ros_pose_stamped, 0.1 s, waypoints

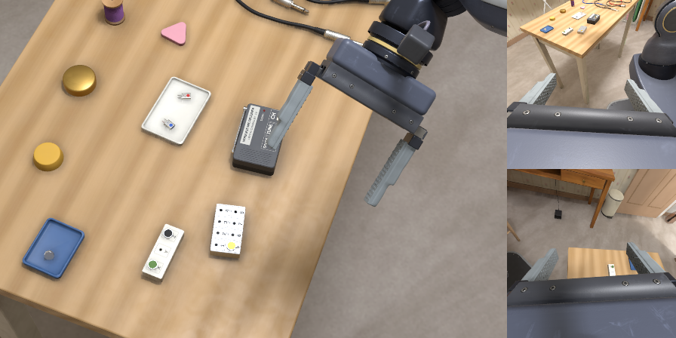R 270 -441 284, 72 44 -54, 65 -68 32, 110. L 392 31 227, -18 -87 -46, -96 25 -9, 110. Camera 552 -111 1045, -24 -41 -88, -91 41 6
right_pose: {position: {x: 0.2700, y: -0.4409, z: 0.2839}, orientation: {x: -0.782, y: -0.396, z: -0.480, w: 0.036}}
right_gripper: {position: 0.1100}
left_pose: {position: {x: 0.3921, y: 0.0312, z: 0.2271}, orientation: {x: 0.504, y: -0.690, z: 0.349, w: 0.385}}
left_gripper: {position: 0.1100}

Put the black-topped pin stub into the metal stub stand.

right_pose: {position: {x: 0.3157, y: -0.4600, z: 0.2672}, orientation: {x: -0.819, y: -0.323, z: -0.474, w: 0.006}}
left_pose: {position: {x: 0.3925, y: 0.0308, z: 0.2272}, orientation: {x: 0.504, y: -0.690, z: 0.349, w: 0.386}}
